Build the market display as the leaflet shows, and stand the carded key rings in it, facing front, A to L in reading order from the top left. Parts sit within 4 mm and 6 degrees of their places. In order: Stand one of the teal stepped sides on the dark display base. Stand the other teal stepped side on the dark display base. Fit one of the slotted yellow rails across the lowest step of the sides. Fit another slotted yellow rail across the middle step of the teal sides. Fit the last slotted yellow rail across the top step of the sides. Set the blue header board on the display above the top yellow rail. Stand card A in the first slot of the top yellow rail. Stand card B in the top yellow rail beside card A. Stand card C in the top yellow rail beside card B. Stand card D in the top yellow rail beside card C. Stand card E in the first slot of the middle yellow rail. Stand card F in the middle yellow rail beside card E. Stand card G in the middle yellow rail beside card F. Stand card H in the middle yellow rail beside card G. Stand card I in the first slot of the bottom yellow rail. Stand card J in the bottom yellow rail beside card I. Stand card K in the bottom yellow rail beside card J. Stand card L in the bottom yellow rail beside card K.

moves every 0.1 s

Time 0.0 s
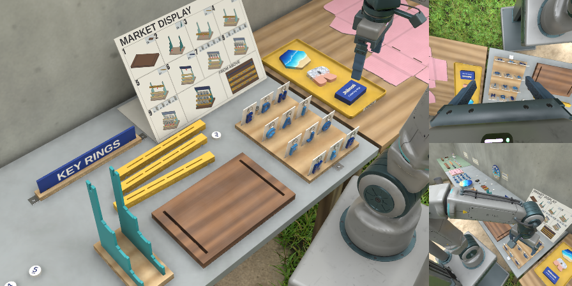C546 R589704513500600500446500416110e606625429

R500500500500500500460
R495493497500500500460
R487481493500500500460
R473476486500501500460
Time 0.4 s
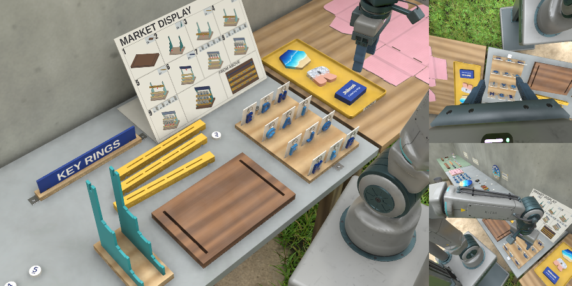C546 R586699511500600500446500416054e607625428

R460480480500501500460
R451489475500502500500
R449495473499502500500
R449499472499503500500
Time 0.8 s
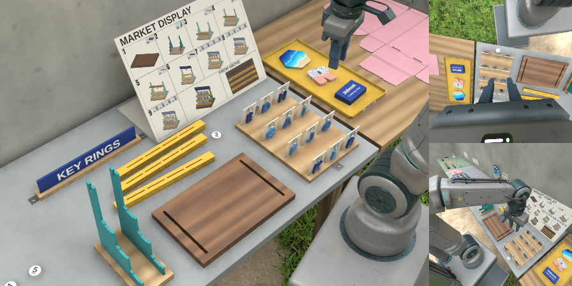C546 R567695502501600500444500417028e609626426

R448501473500503500500
R448502473500503501500
R448503473500503501500
R448503473499503501500
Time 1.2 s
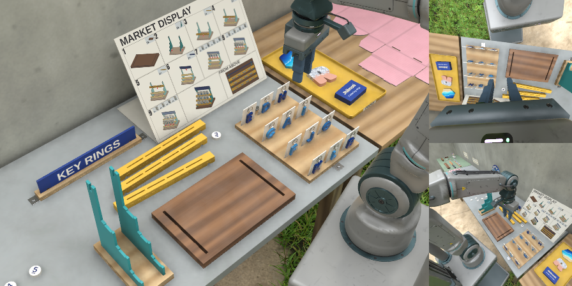C546 R546696491501600500440501420028e606625427

R448503473499503500500
R449504473499504500500
R449504473500504501500
R448504473500504501500
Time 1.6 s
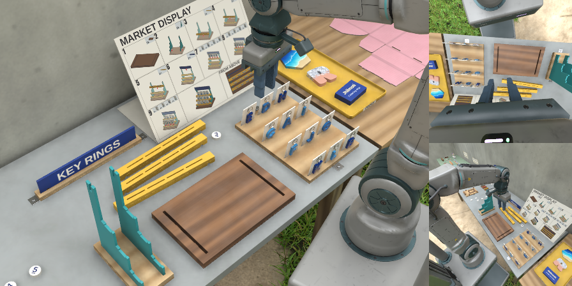C546 R525697480501600500436501423028e598623432

R448503473500503501500
R448504473499503500500
R449504473500503500500
R449504473500504500500
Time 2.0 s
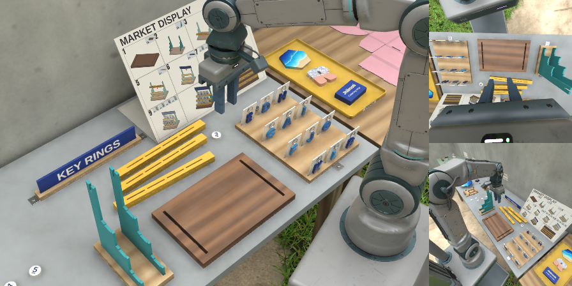C546 R504699470502600500432501426028e585623438

R449504473500504501500
R449504473499504501500
R449504473500503501500
R448504473500503500500
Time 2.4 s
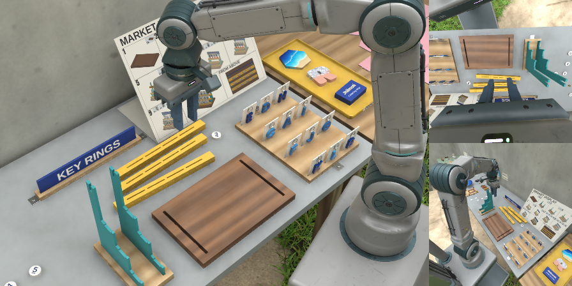C546 R486700461501600500429501430028e570626442

R448505473500503500500
R449508473
R450510474500502501500
R452514475500502501500
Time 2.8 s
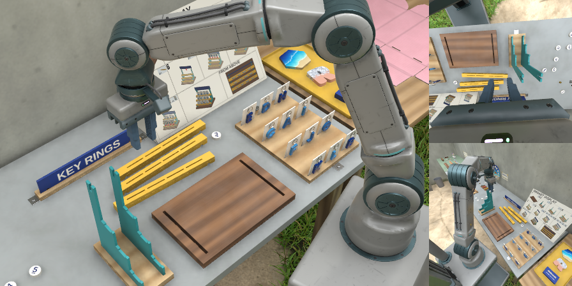C546 R463703449501600500426501432028e551632444

R456518477500502501500
R466522482
R478524488
R489519494
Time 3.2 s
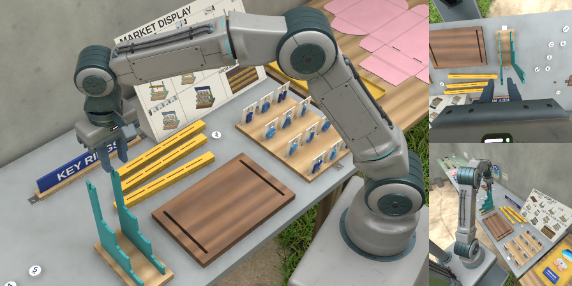C546 R451712442501600500425501433028e537639443

hold
hold
hold
hold
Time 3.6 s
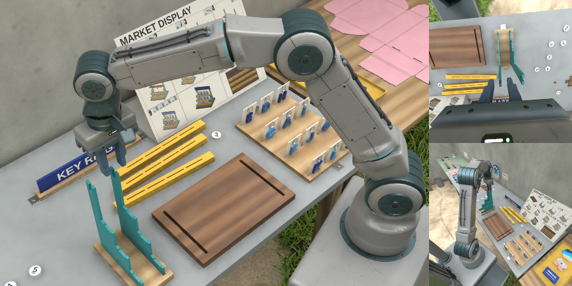C546 R450713442501600500425501433028e536640443

R500510502
R499520503
R499530503
R499533501
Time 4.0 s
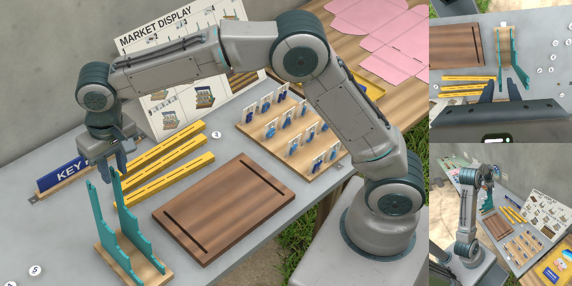C546 R450722443501600500425501433028e535641444

R501531500
R501525500
R500515500
hold
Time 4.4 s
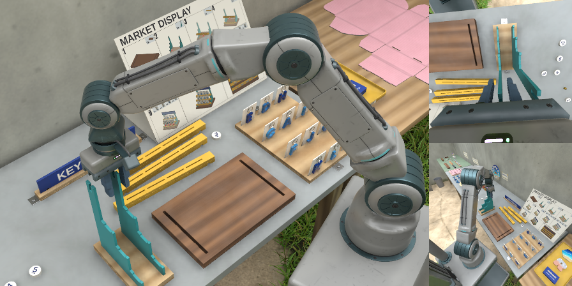C546 R450731443501600500425501433028e532643444

hold
R501499501500500500472
hold
hold
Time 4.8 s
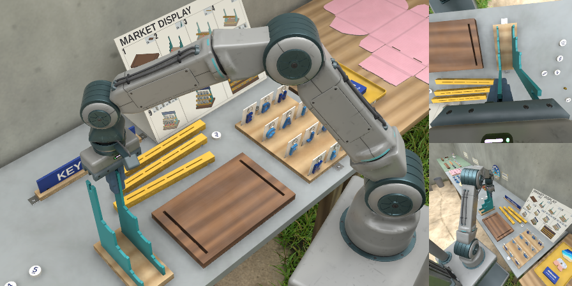C546 R450731443501600500425501433006e533643444

hold
R500498500
R500491500
R500483500
R500477500
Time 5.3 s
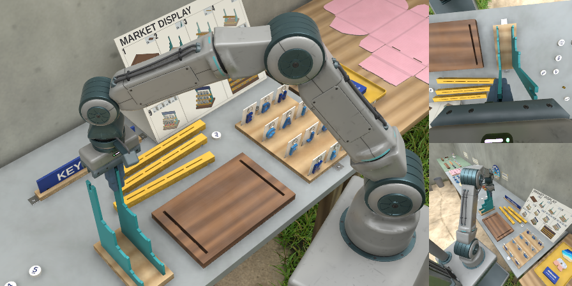C546 R450728443501600500425501433006e533642444

R501476500
R505473504
R511470509
R523472519499500501500
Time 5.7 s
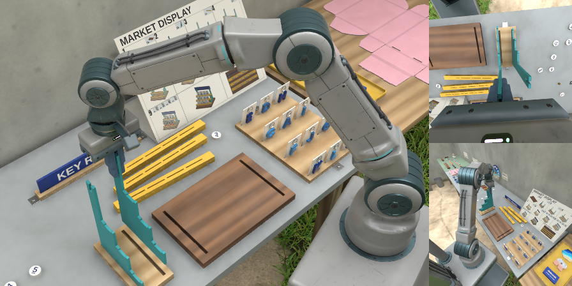C546 R452717445501600500425501433006e537640444

R534478528
R542487534
R544494535499500500500
R543499535
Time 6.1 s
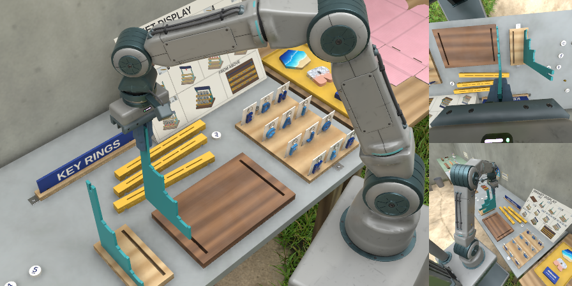C546 R465711455499600499426499433006e552632446

R544500536498501500500
R544500536
R544500535
R543500535499500500500
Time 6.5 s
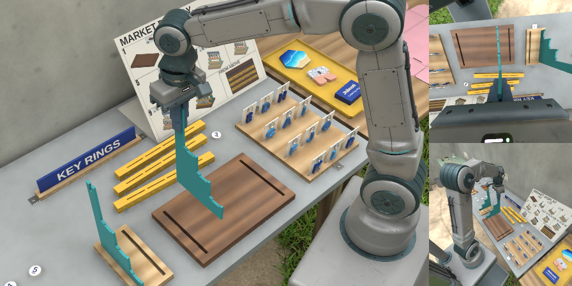C546 R485711470499600497425497434006e565627446

R543500535
R544500536498500500500
R543501535
R543503536499500500500
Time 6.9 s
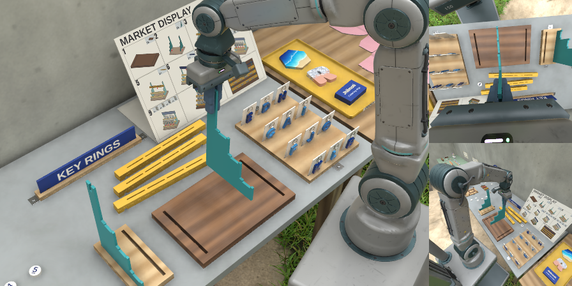C546 R502711484498600494425495434006e575625445

R542506535499500500500
R539512531
R533519526
R522523518
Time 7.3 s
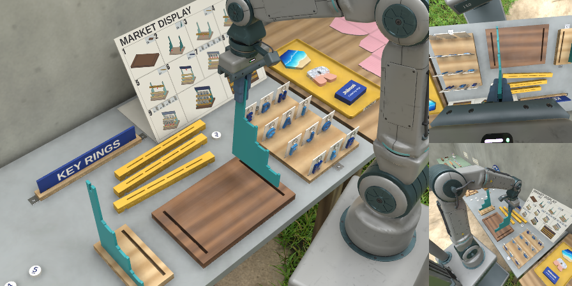C546 R518716496498600493425494434006e579624446

R512523510
R504515504
hold
R500500500
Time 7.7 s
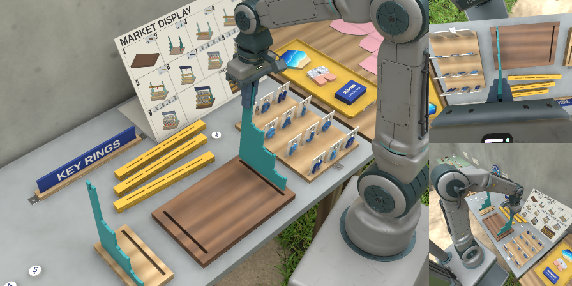C546 R521722499498600493425494434006e578625448

R500500500499500500500
hold
hold
hold
R500501499
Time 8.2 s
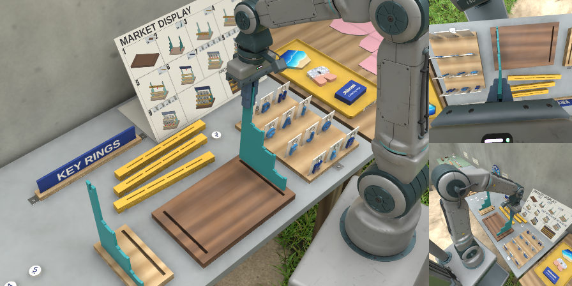C546 R521722499498600493425494434006e578625448

R500503500
R500505500
R500506500
R500506500
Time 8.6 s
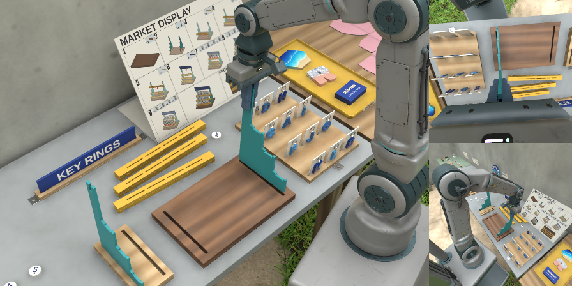C546 R521724499498600493425494434006e577625448

R499506500
R499506500
R500505500
R501503501
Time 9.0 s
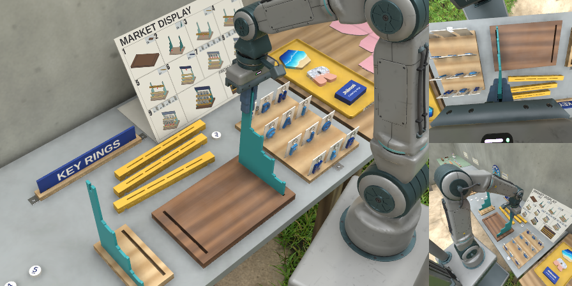C546 R521727499498600493425494434006e576625449

R502502502
R503501503
R504501504
R504501504
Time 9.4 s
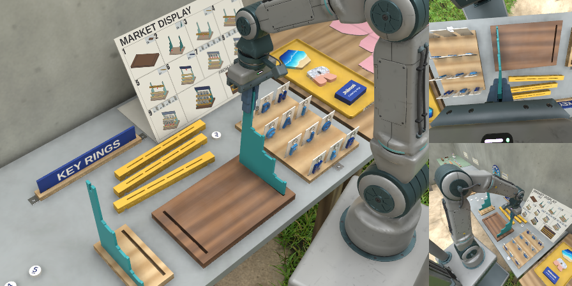C546 R521727500497600492425493434006e576625449

R503501503501500498500
R499501501
R497502500502500497500
R496502499503500497500
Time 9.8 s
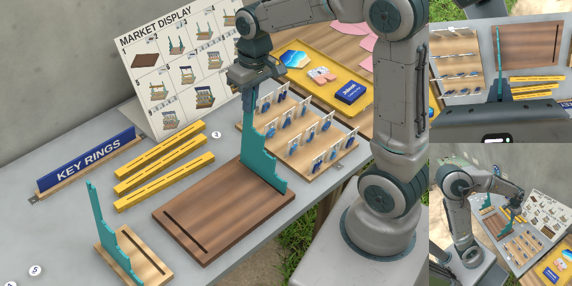C546 R521727500499600492425494434006e575625450

R495502499
R496501499503500498500
R496500498
R497501497503500500500
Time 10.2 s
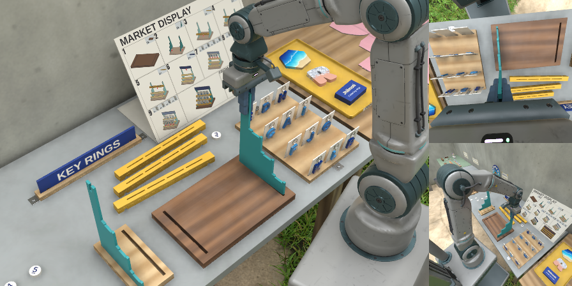C546 R520728500502600495425498434006e574626450

R499501496503500500500
R500502496503500501500
R501504497
R501505498501500501500
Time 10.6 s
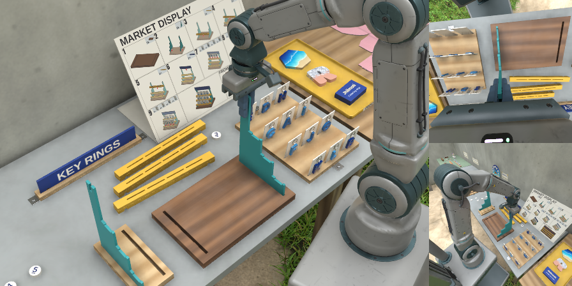C546 R520729498501600499425500434006e575625449

R501506499
R501506499
R501504499500500501500
hold
